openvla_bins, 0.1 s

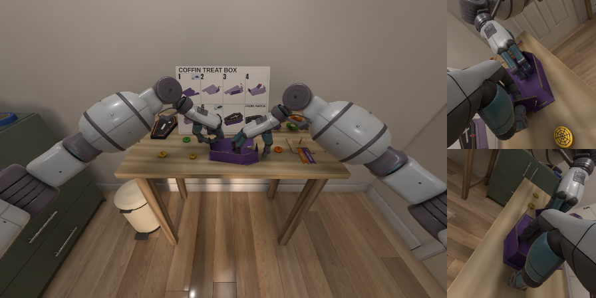R 112 16 639, -3 76 65, -100 -5 2, 83, tips 21 8 153, 30 109 155, 5 114 154. L -48 -28 662, 9 68 73, -100 6 6, 0, tips 24 -43 133, 28 -61 135, 9 -56 79. Base. Head 0 40. Camera 444, 0 -77 -64

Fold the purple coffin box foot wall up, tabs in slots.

128 130 129 128 128 128 147 128 128 128 128 127 128 128 127 128 128 128 128 128 128 128 0 128 128 128 128 128 128 128 128 128 128 128 128 128 128
